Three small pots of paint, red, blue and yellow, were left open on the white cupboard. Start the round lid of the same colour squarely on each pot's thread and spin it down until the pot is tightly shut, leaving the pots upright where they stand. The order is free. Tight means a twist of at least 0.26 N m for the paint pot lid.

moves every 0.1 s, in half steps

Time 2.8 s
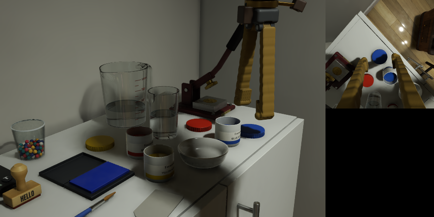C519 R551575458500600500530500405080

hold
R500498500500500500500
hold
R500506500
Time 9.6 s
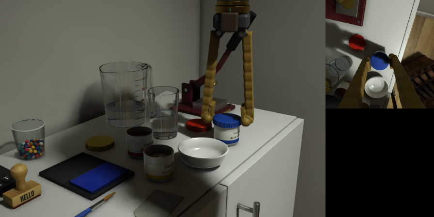C519 R534576446500600500595500470060

R500522498500588500500
R500522498500590500500
R500524498500590500500
R500524498500588500500
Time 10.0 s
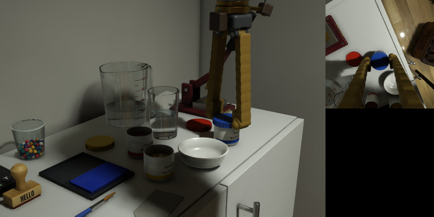C519 R534576446500600500549500413060

R500524498500588500500
R500526498500588500500
R500526498500588500500
R500526498500590500500
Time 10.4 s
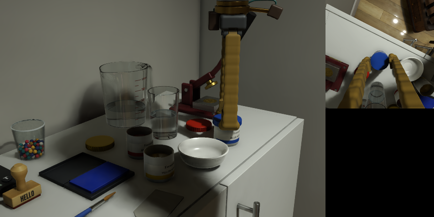C519 R534577446500600500493500400060

R500528498500590500500
R500528498500588500500
R500528498500588500500
R500530498500590500500
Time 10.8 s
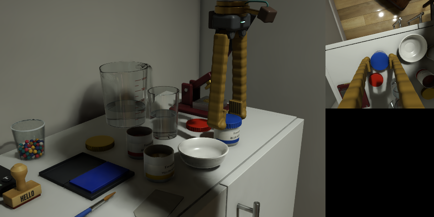C519 R534577446500600500427500432060

R500530498500590500500
R500530498500588500500
R500532498500588500500
R500532498500588500500
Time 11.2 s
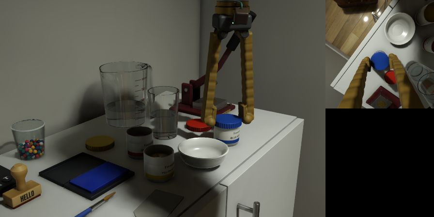C519 R534577446500600500400500492060

R500532498500588500500
R500534498500590500500
R500534498500590500500
R500534498500588500500
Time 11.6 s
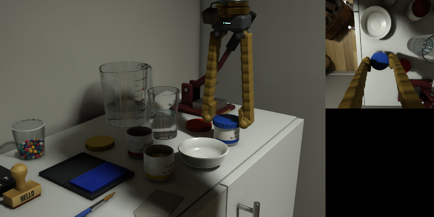C519 R534577446500600500417500556060

R500536496500588500500
R502536496500586500500
R502536496500568500500
R502538496500550500500
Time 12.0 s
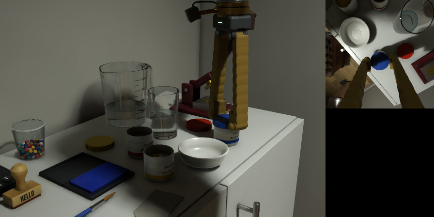C519 R534577446500600500463500593060

R502540496500542500500
R502540496500540500500
R502544496500540500500
R502546496500540500500
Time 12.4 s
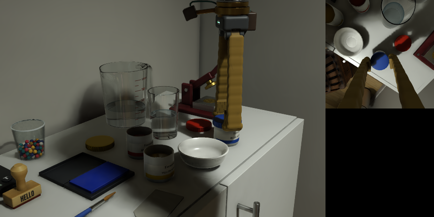C519 R534577446500600500489500599060

R502548496500538500500
R502546496500534500500
R500500500500490500500
hold
